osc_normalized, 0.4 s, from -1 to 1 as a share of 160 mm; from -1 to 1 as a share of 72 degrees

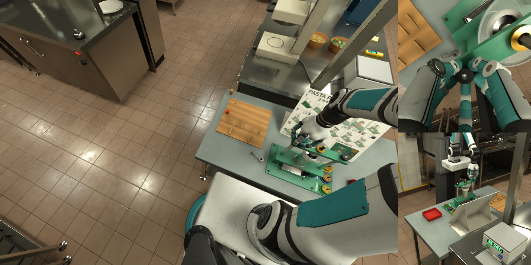R 455 -67 269, 0 0 -100, -100 -4 0, 26, tips 0 -20 150, 20 -5 151, 13 17 150, -11 19 151, -21 -3 150. Base. Camera 1 213 890, 43 19 -88, 41 -91 0

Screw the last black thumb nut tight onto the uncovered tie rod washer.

[0.000, 0.000, 0.000, 0.000, 0.000, 0.000, 0.61, 0.000, -0.047, 0.012, 0.025, -0.001, 0.005, 0.019, 0.024, 0.004, -0.013, 0.027, 0.004, -0.026, -0.004, 0.004, 0.000, 0.000, 0.000]
